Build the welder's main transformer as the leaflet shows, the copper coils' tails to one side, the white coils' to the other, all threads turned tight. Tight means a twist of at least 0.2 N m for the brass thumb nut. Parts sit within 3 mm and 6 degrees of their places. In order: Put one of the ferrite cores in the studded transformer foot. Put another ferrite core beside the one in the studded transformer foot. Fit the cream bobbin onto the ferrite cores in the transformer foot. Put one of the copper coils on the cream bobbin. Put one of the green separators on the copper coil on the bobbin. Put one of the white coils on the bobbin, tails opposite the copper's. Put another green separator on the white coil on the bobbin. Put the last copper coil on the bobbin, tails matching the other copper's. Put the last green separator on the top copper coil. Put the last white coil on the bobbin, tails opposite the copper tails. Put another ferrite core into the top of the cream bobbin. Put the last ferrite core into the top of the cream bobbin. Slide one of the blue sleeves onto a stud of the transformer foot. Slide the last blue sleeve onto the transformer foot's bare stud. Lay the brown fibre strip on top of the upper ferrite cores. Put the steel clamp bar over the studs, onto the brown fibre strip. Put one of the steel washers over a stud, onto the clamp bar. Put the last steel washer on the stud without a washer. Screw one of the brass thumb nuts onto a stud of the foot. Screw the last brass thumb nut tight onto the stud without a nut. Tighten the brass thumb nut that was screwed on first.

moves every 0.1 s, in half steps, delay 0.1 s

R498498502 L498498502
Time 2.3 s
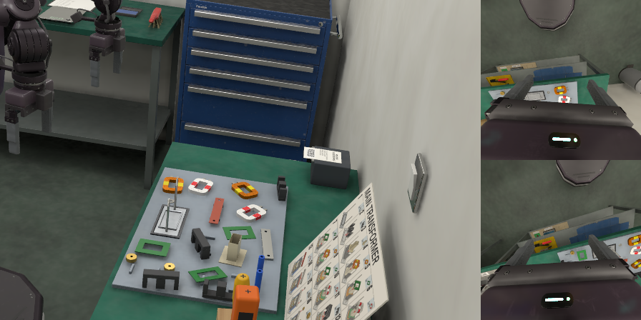C527 R406672580500600500532500595110e332597563 L429670679500600500532500595110e398595748

R498494502 L498494502
R498480500e504482501 L498480500e501482496
R496462501e504464501 L498464500e503464495
R496452503e505456503 L496452501e501456496
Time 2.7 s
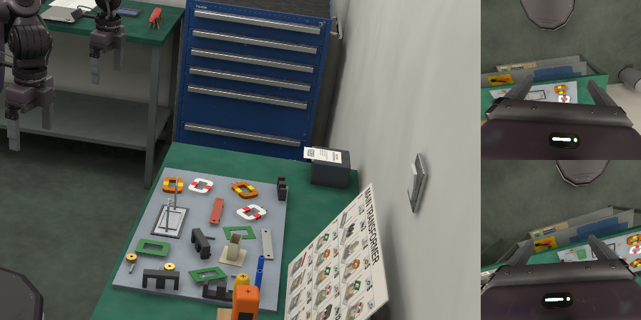C527 R406669580500600500532500595110e332595563 L429667679500600500532500595110e398593748

R496452503e505458503 L496452503e501458496
R498454500e507458503 L498456502e501460496
R500462500e506460501 L498462500e503462495
R498476500e508466497 L498474500e508466497
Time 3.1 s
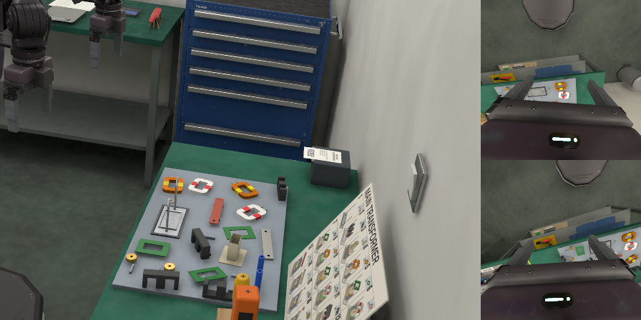C527 R406658581500600500532500595110e332585564 L429657679500600500532500595110e398584748

R498490502
R498498502
hold
hold
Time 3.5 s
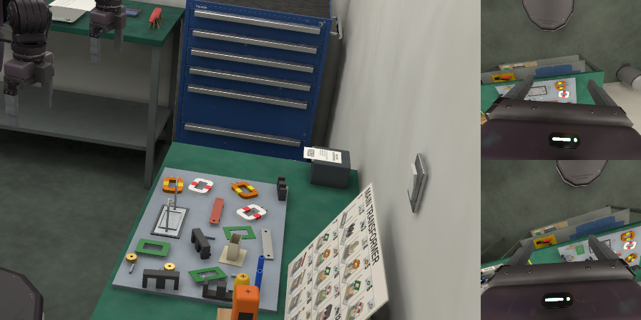C527 R406657580500600500532500595110e333581563 L429655679500600500532500595110e398579748

hold
hold
R496498499
R495498495500500498500
R494498489502498498500
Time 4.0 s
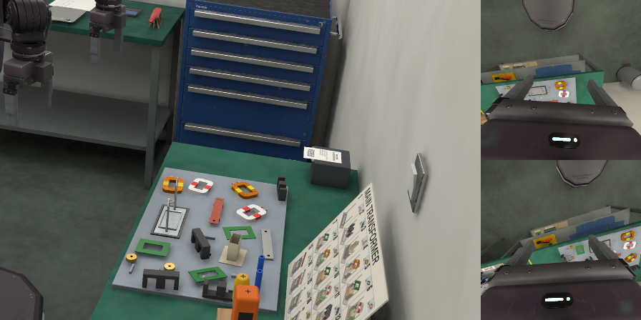C527 R405656580500600500532500595110e332581563 L429655679500600500532500595110e398579748

R493498483503496495500
R491498479503496493500
R488500473503496493500e476508487
R487502470505496493500e472508488
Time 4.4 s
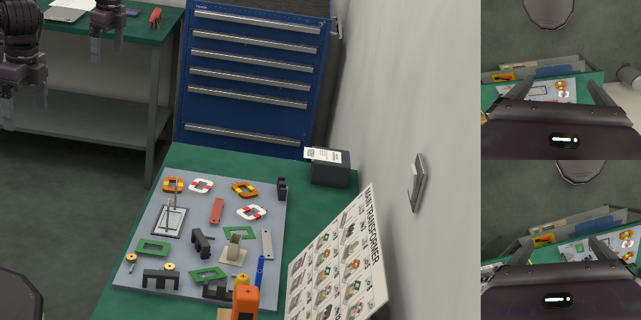C527 R404657575504600503529496596110e326583560 L429655679500600500532500595110e398579748

R485504470507494491500e467514483
R483506468506492489500e463520479
R481508468506490489500e460526478
R481512468508488487500e458532478
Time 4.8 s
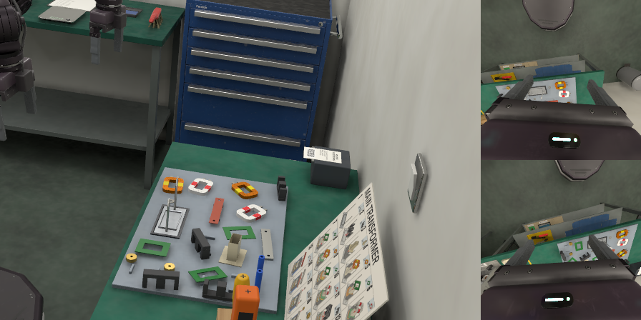C527 R401658568511599508523490597110e320586556 L429655679500600500532500595110e398579748

R484518472510486484500e456538476
R483522478510484484500e456544476 L498498502
R486526486512482482500e456550476
R489530496513480480500e458558476
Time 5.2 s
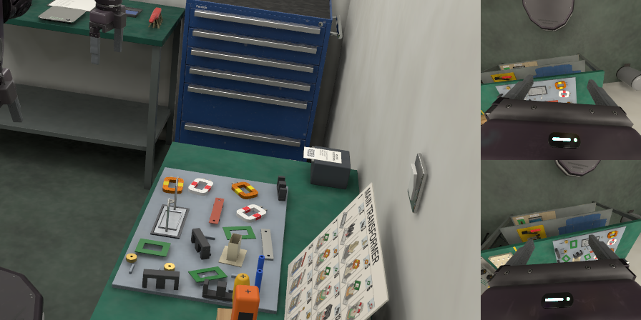C527 R398663562521596517510480597110e309595551 L429655678500600500532500595110e398579748

R495534507513478478500e462564477
R501536518513476476500e467572479
R507538531514474472500e473580482
R512536543514472472500e484582484
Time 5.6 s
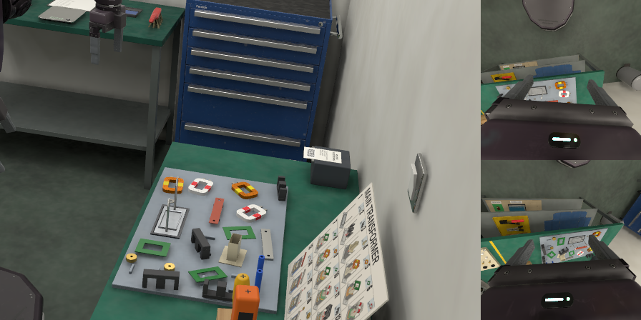C527 R398671564533589532488470595110e300611545 L429655678500600500532500595110e398579748

R518534554514472470500e492588489
R523530561516474471500e503586492
R526520565515476478500
R521518562514480484500e525566494
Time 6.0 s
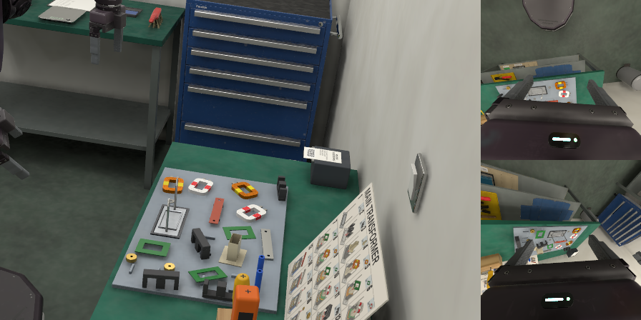C527 R403678576543575550462465585110e297630543 L429655678500600500532500595110e398580748

R521516560514482488500e526544498
R521512558513484490500e536544497
R521510560509484495500e550544497
R521508562506482497500e558534497
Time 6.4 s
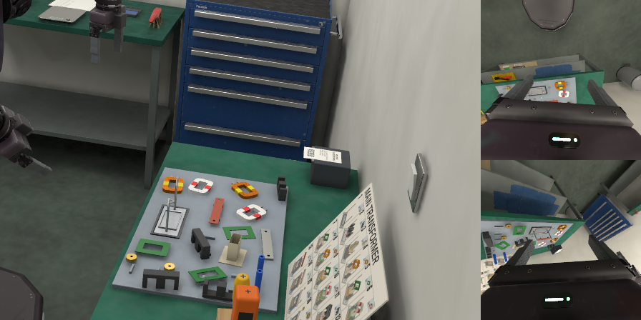C527 R408682589541566563447461575110e304643542 L429655679500600500532500595110e398579748

R522506566503478495500e561526499
R518506568501478496500e563520501
R516506568500476498500e567510502
R512506567496474499500e571502504
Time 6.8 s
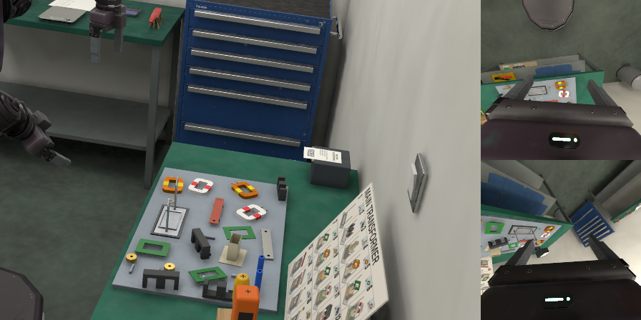C527 R413684603531563571434460564110e316648541 L429655678500600500532500595110e398579748

R509506563492474497500e572494506
R507508560490476497500e572486508
R504510552486476498500e568474508
R502512544484476498500e566466510
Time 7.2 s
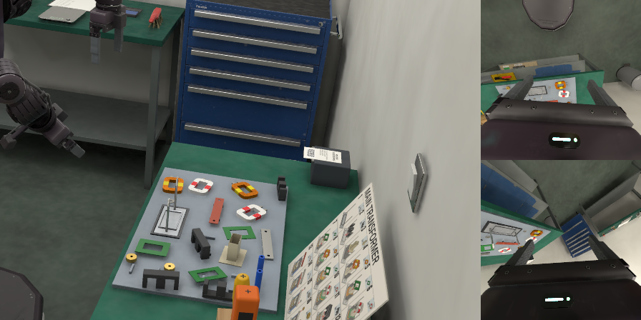C527 R416686617517568572422465552110e331647543 L429655679500600500532500595110e398579748

R501512534482476499500e565460513
R498512525478478499500e561458515
R498514514476480500500e553452518
R501514506476480500500e552446521
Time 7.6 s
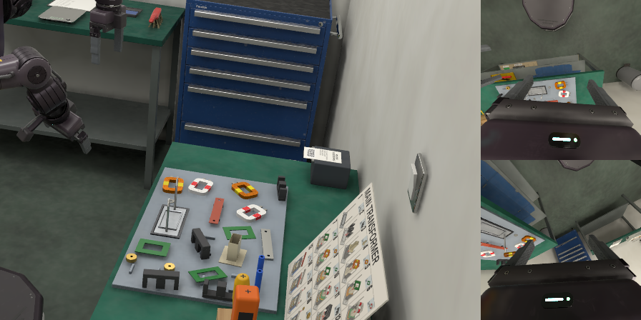C527 R416689623506578562413473542110e344638545 L429655679500600500532500595110e398579748

R501512496473482498500e543444520
R500510486471486498500e535444521
R501510478472488500500e534446525
R504506469473490498500e526448525
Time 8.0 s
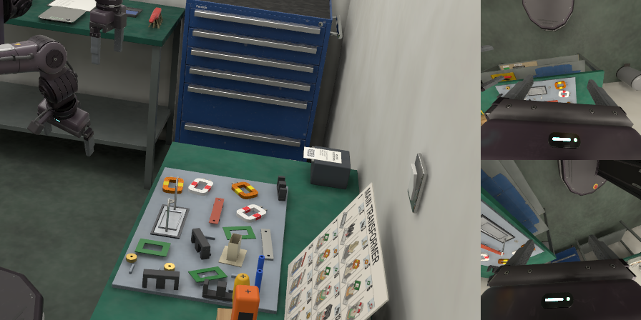C527 R417692621499589545408481535110e353626549 L429655679500600500532500595110e398579748

R505502465473492498500e520446523
R504500461473494498500e518448526
R506496459475494498500e516452526
R506494459476496500500e512454525
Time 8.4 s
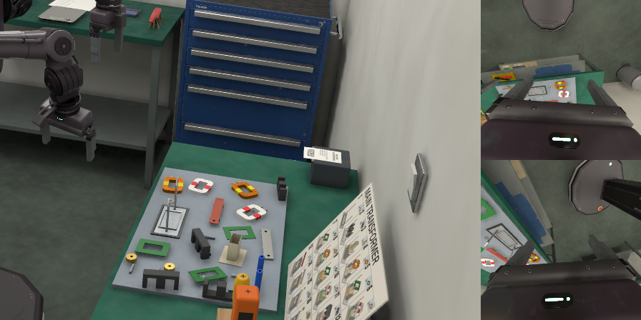C527 R418693613498596526406490533110e357614554 L429655679500600500532500595110e398579748

R504492459478498499500e510458525
R504490461480498499500e505464519
R505488463484498498500e505468519
R504488469486498498500e505472518
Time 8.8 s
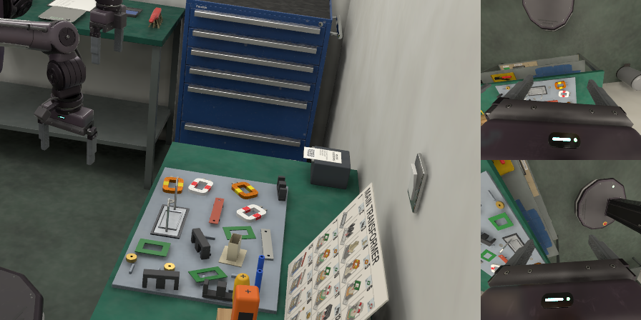C527 R420691604499599510405495532110e358605559 L429655679500600500532500595110e398579748

R502488473488500498500e504478516
R501490478490500497500e504484514
R500492484492500499500e504488512
R499496490
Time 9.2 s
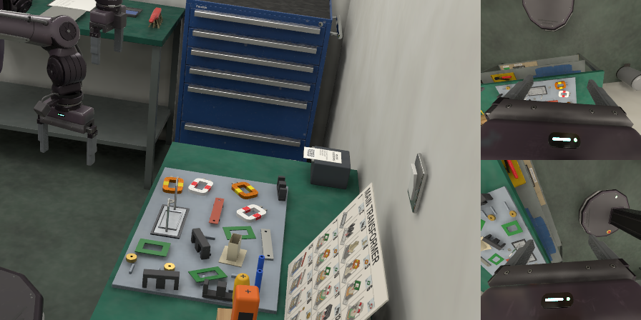C527 R421689598500600502405499532110e358600562 L429655679500600500532500595110e398579748

R497496496498500500500
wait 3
R498500500
hold
R496500501
hold
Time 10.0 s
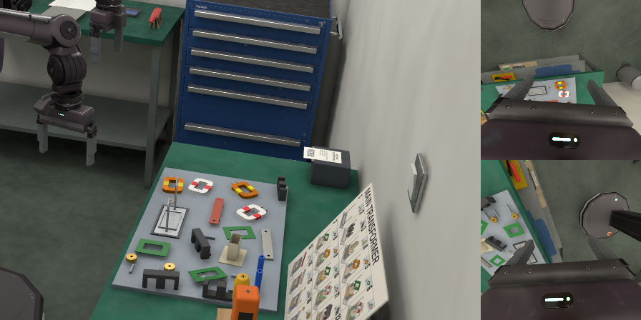C527 R421688597500600500405500532110e358599562 L429655679500600500532500595110e398579748

hold
hold
L506512499500518500460
L514528498500540500460
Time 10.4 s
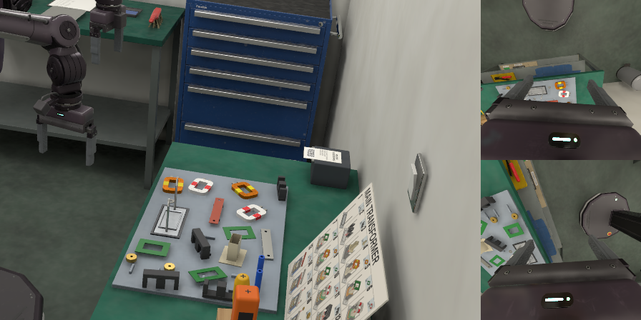C527 R421688597500600500405500532110e358599562 L429655679500600500534500594110e398579748

L522544497500560500460
L528554496500574500460e517508481
L529558494498580498460e517506477
L529558494498582498460e523512476
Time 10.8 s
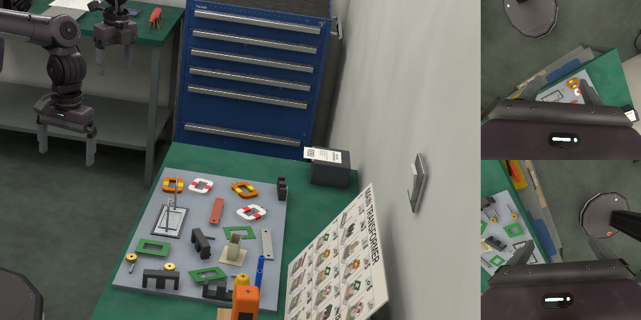C527 R421689597500600500405500532110e358599562 L435666678499600500574500567070e401581745

L530558496500582500460e535526479
L530560496500582500500e542538482
L532558495498582498500e538538482
L530554496498576498500e534540485
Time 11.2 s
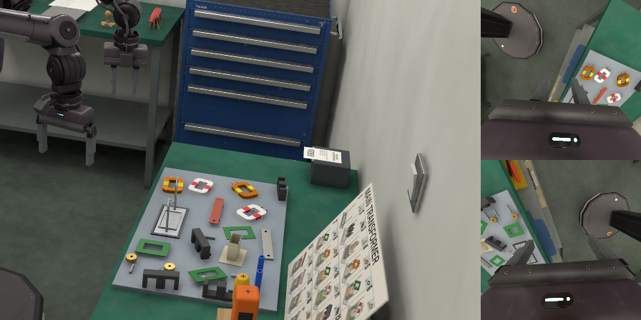C527 R421688597500600500405500532110e358599562 L442679676499600500599501510035e408586741

L522542497500560498500e528532484
L512528498500542498500e520524487
L504512499500522498500e513514492
L500502500500508500500
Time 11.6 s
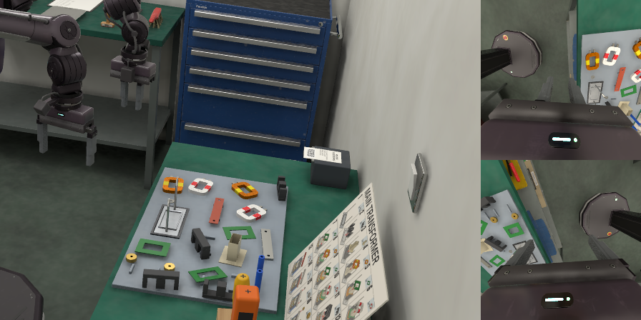C527 R421688597500600500405500532110e358599562 L447688675500600500595500470030e414593739

hold
hold
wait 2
L496498501
L494496501
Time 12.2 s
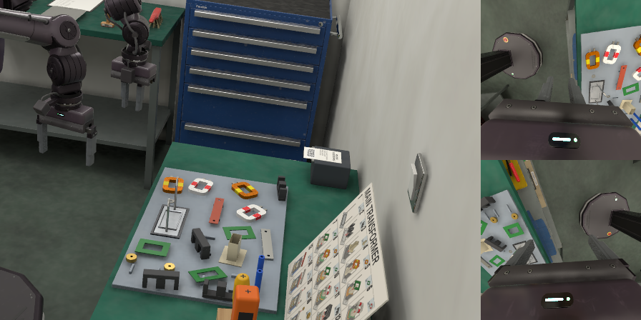C527 R421688597500600500405500532110e358598562 L447688675499600500595501468030e414593739

hold
hold
hold
B501499501
B506498502
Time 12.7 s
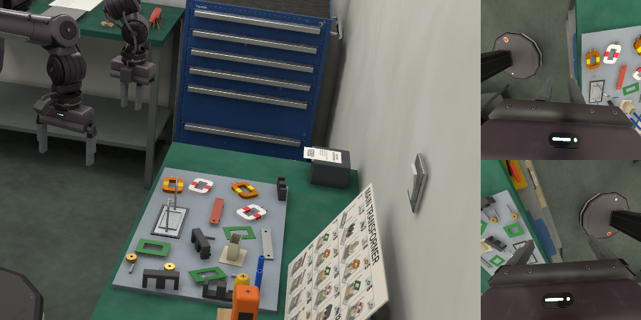C527 R421688597500600500405500532110e358598562 L447688675499600500595501468030e414593739

R498498500 L498500500 B512496505
B519493507
B525491509
B531490511
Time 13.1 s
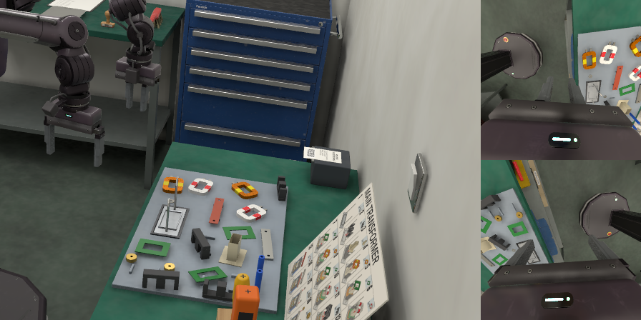C527 R427688595500600500405500530110e364598560 L451688674500600500595500470030e417593737

B535488514
B539486515
B542485516
B544485517
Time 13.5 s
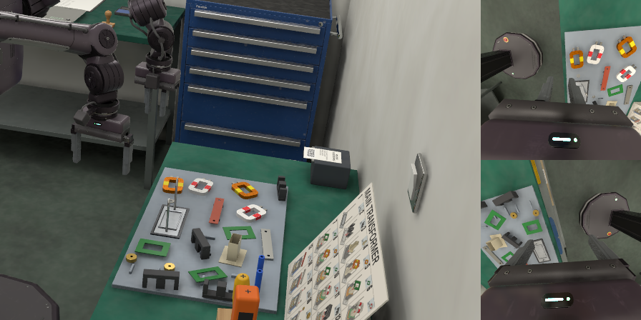C527 R445688589500600500403500526110e381598552 L465688669499600500597501474030e428593731

B546485518
B548484518
B548484518
B546484518
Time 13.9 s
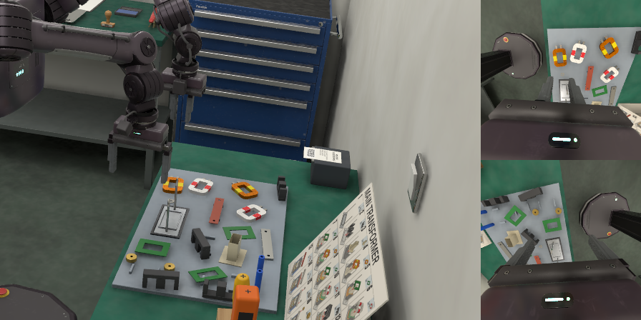C527 R467688583500600500402500520110e405598542 L483688664499600500598501479030e442593724

B544485518
B542486516
B538487515
B534488513
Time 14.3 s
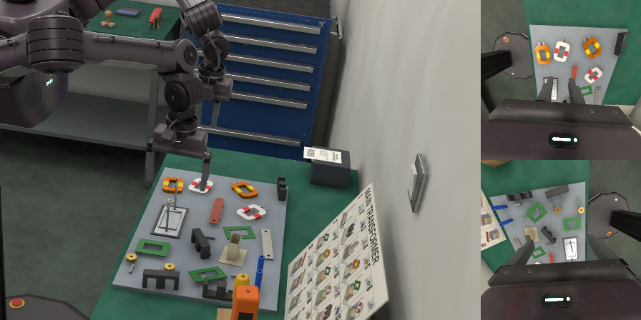C527 R488688578500600500401500515110e429598534 L500688660499600500599501485030e456593718

B529490511
B524492509
B518493507
B512495505
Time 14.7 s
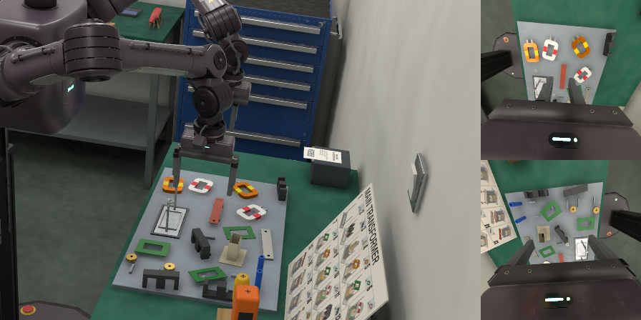C527 R502688576499600500401499512110e445598530 L511688658499600500599501488030e465593715

B505498502
hold
hold
hold
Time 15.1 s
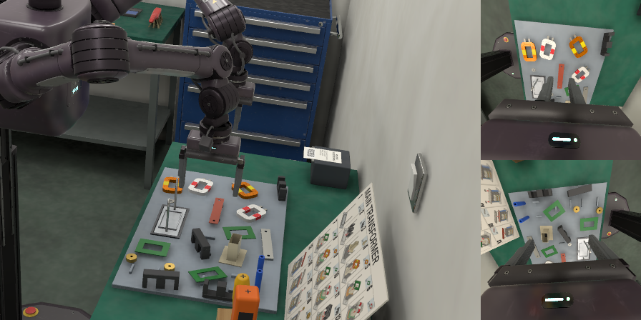C527 R503688576500600500401500511110e449598529 L512688658499600500599500488030e467593714

hold
hold
hold
hold
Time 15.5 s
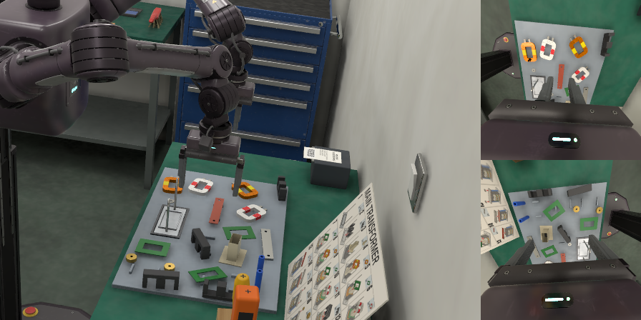C527 R504689576499600500401499511110e449598529 L513688658499600500599501488030e468593714

hold
R498516498500500500460
R501538494500500500460
R509566478500500500460
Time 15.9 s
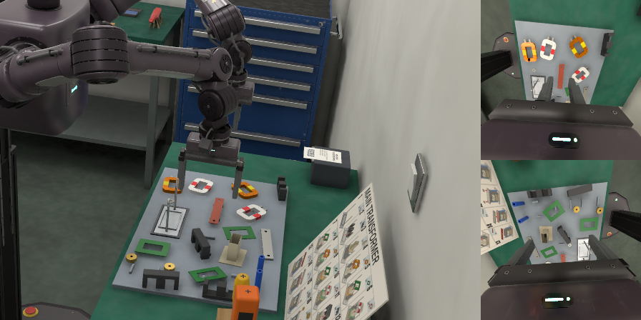C527 R504691576499600500401499511110e450599529 L512688658500600500599500488030e468593714

R516584459
R526586442500498498460
R532580427500498498460e512556484
R535576422500498498464e509568480
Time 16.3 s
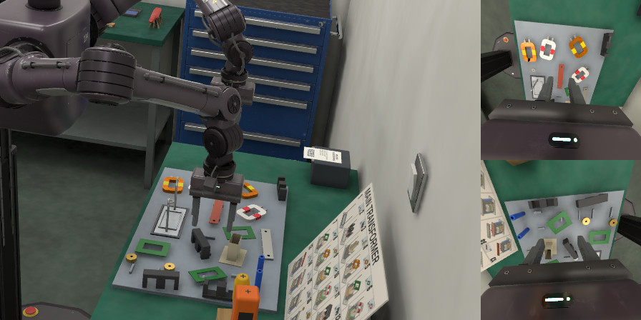C527 R510711563499600500401499510052e453611526 L513688658499600500599501488030e468593714

R531570425e508562487
R524556440
R516540459
R508520483
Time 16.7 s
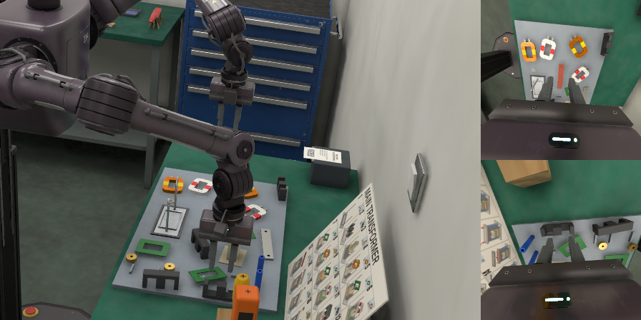C527 R515724550500600500400500510030e454620523 L513688658499600500599501488030e468593714

hold
hold
hold
R498498500
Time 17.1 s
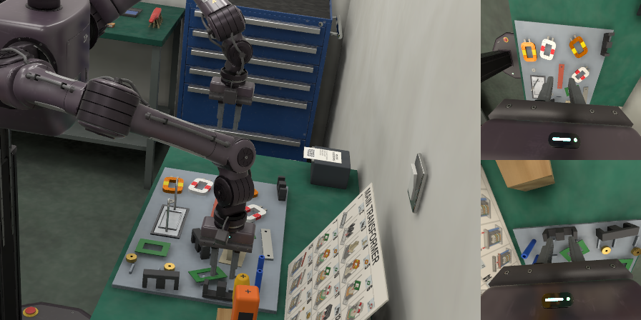C527 R516725549500600500400500510030e454621524 L513688658499600500599501488030e468593714

L498500500
hold
R498498502
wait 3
R498512500
R498526500
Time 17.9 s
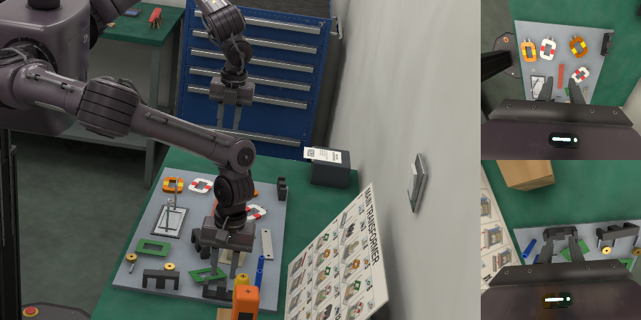C527 R516726549500600500400500510030e454621524 L513688658499600500599501488030e468593714

R498530500
R498526500
R498524500
R498520500
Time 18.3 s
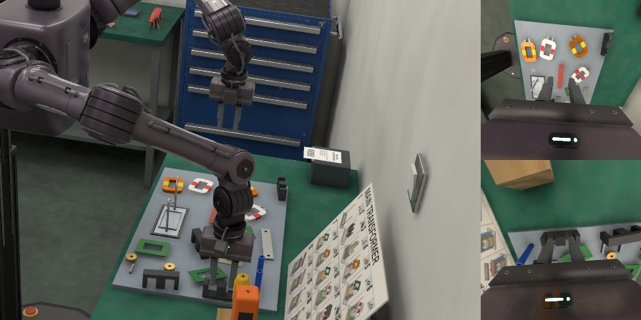C527 R516732549500600500400500510030e456625525 L513688658499600500599501488030e468593714

R496512501
hold
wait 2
R498498502500500500481
hold
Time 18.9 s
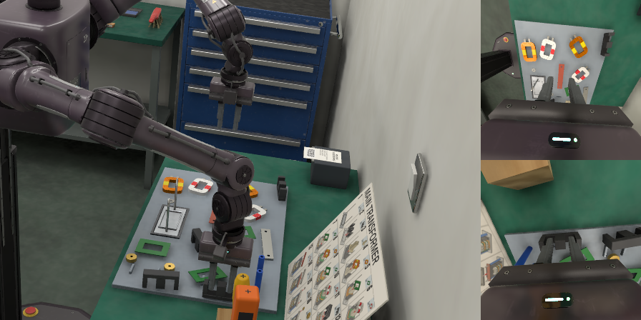C527 R516735549500600500400500510030e456627525 L513688658499600500599501488030e468593714

R498498500
hold
hold
hold
R498488502
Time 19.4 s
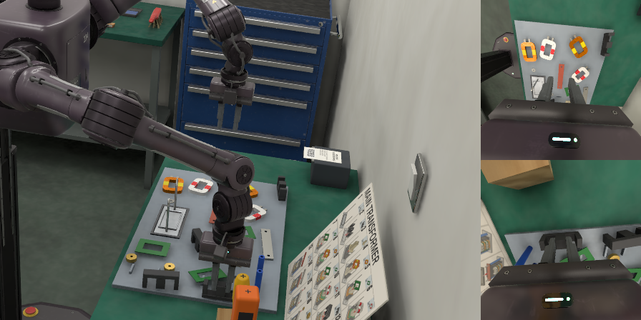C527 R516735549500600500400500510020e456627525 L513688658499600500599501488030e468593714

R497472505500498500500
R490452518500490500500
R481434537500478500500
R471432561500462500500
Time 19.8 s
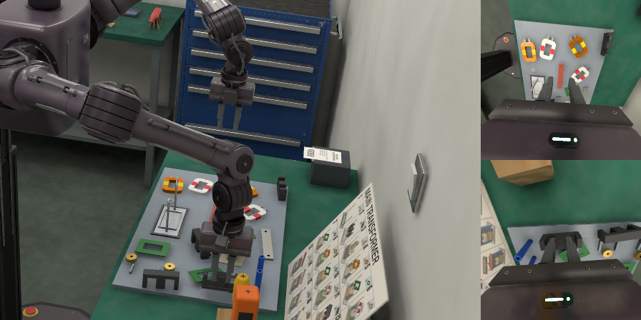C527 R515728552500600500400500504020e455624524 L513688658499600500599501488030e468593714

R460446585500448500500
R454458600500438500500
R455464604500436500500
R455464604500436500500e520470538
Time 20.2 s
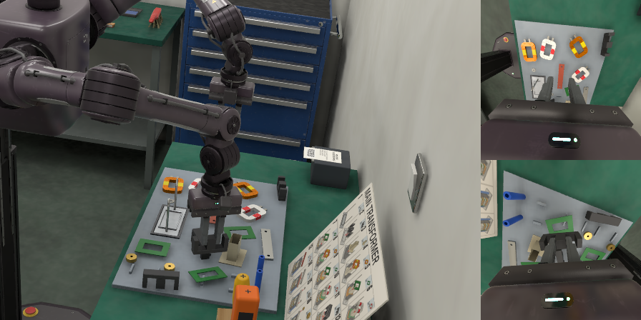C527 R507716571500600500407500463020e455616526 L513688658499600500599501488030e468593714

R452466602500436500500e523468547
R450466602500436500500e524472551
R451466604500436502500e525474557
R452466602502436502500e521472564
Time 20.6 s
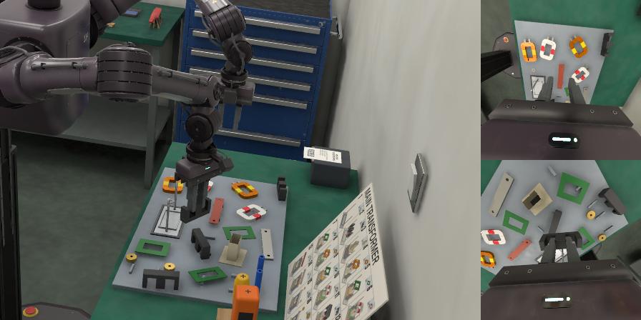C527 R496709594500600500436500423020e459609535 L513688658499600500599501488030e468593714

R454466602502436500500
R457474591500444500500
R464486574500454500500
R475510550502468500500
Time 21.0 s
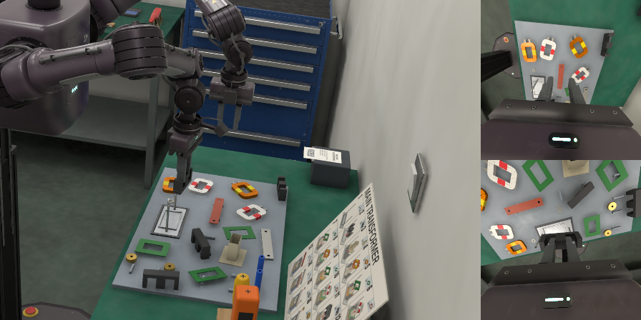C527 R486703617500600500481500402020e464603553 L513688658499600500599501488030e468593714

R486540526502482500500
R494572511
R496596503500498500500
R498594498e521554521
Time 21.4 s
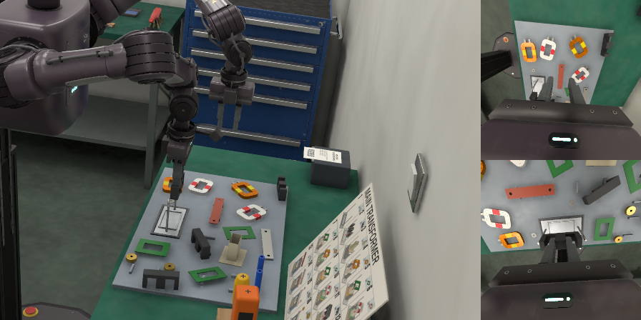C527 R485718621500600500490500401020e469612558 L513688658499600500599501488030e468593714

R498572498e514542516
R496542499e508526511
R495516497
hold
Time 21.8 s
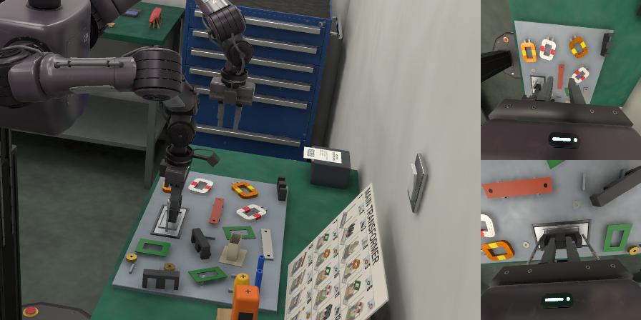C527 R484730621500600500490500401020e471617561 L513688658499600500599501488030e468593714

hold
hold
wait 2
R500496498
hold
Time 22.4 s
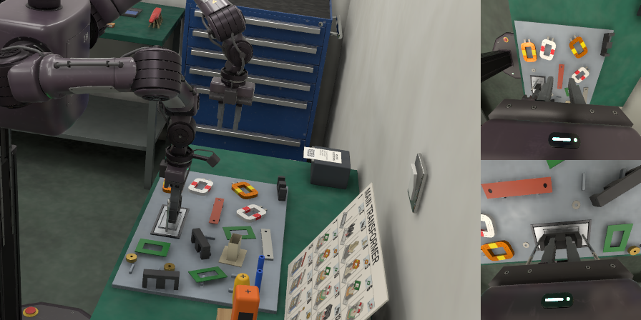C527 R484729621500600500490500401020e471618561 L513688658499600500599501488030e468593714

hold
R498498498
hold
R498500498
R498506498
R498512498
R496512499
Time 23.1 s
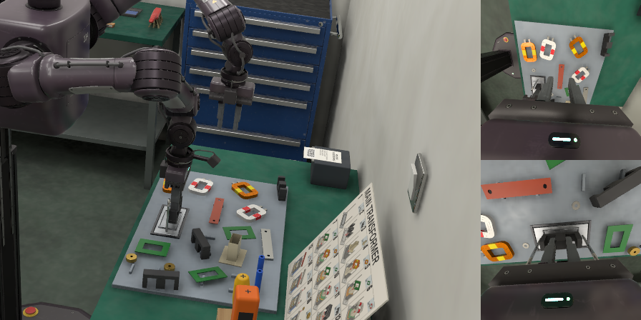C527 R485730621500600500489500401020e471618561 L513688658499600500599501488030e468593714

R496510499
R498510498
R500508498
hold
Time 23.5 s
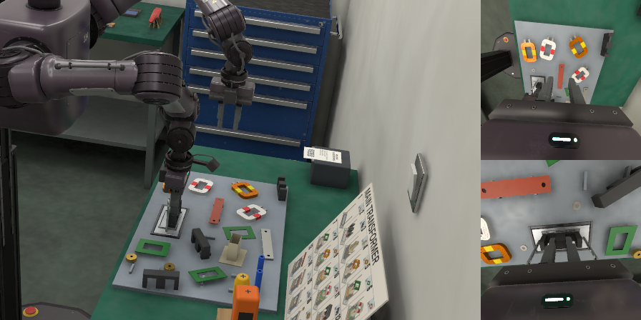C527 R485733620500600500489500401020e472620561 L513688658499600500599501488030e468593714

hold
R500498498
hold
R498498498500502500510 L498500498
R498500498500500500508 L500512498
L502528500500504500500
